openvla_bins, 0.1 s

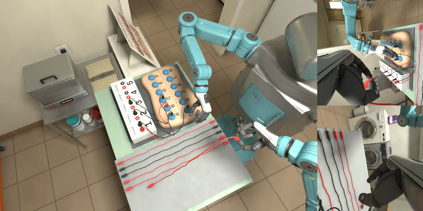R 175 60 927, -44 69 57, 60 70 -38, 17, tips 15 24 124, 15 70 126, 6 43 74. L 273 120 681, -75 35 57, 8 89 -44, 2, tips 18 -34 107, 18 -56 108, 7 -45 63. Base. Camera 1896, -3 -45 -89

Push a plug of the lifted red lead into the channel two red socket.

136 138 124 128 128 129 46 128 128 128 128 128 128 128 128 128 125 123 113 127 122 132 2 128 128 128 128 128 128 128 128 128 128 128 128
